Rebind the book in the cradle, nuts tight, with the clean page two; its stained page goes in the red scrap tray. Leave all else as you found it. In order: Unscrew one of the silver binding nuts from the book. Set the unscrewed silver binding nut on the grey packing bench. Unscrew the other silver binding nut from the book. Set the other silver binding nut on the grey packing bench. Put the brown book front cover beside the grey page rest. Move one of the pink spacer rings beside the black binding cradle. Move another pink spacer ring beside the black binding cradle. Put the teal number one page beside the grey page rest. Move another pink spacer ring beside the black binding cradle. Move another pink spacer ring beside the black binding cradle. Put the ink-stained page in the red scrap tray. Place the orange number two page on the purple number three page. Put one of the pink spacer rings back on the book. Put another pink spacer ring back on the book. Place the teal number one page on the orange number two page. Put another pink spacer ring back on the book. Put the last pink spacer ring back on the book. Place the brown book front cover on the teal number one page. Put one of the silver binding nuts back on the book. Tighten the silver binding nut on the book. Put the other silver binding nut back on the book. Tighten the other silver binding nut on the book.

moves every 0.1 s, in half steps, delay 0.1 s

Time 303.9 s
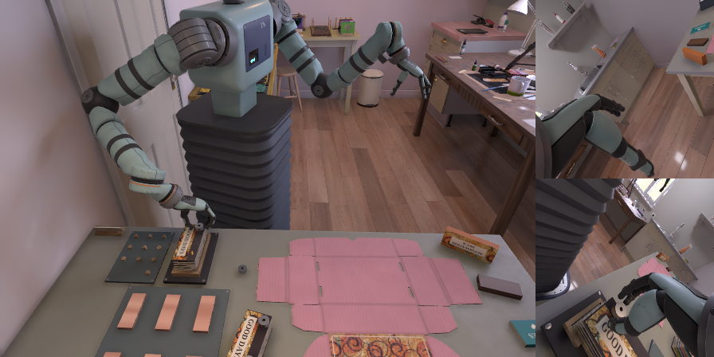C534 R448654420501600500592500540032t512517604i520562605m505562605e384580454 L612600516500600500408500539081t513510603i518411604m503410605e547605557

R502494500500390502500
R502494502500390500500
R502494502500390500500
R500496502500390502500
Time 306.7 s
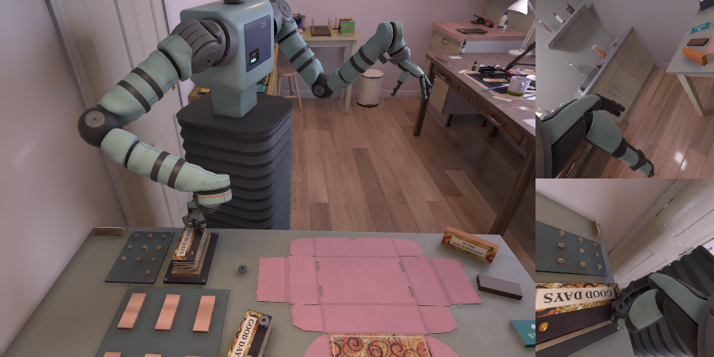C534 R449655420500600500458500591015t513526604i520554605m505552605e400578422 L613600516500600500408500539081t513510603i518411604m503410605e547605557

R498496502498608500500
R498496502500608500500
R498498502500608500500e452512589
R498498502498608500500
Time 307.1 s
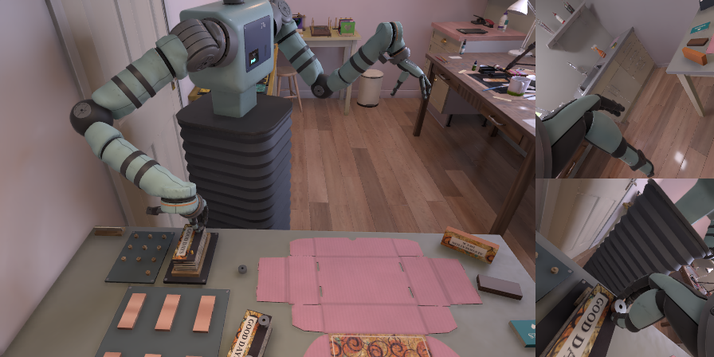C534 R448655419500600500539500592015t513526604i520554605m505552605e390579438 L613600516500600500408500539081t513510603i518411604m503410605e547605557

R496498504498608500500
R498498504498608498500
R500498506498608498500e482516620
R500498506498604500500
